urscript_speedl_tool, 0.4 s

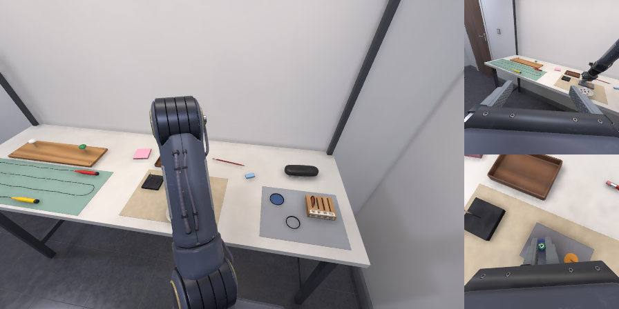R -209 676 583, -19 86 48, 94 1 35, 13. L -411 405 -52, -33 13 94, 94 1 33, 110. Camera 1509, 0 66 75, 100 0 0

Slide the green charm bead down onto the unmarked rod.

speedl(in_tool([0.087, -0.010, -0.139, -0.01, 0.00, -0.01]), a=5) # right
rq_move(239) # right
speedl(in_tool([0.000, 0.001, 0.000, 0.00, 0.00, 0.00]), a=5) # left
rq_move(0) # left
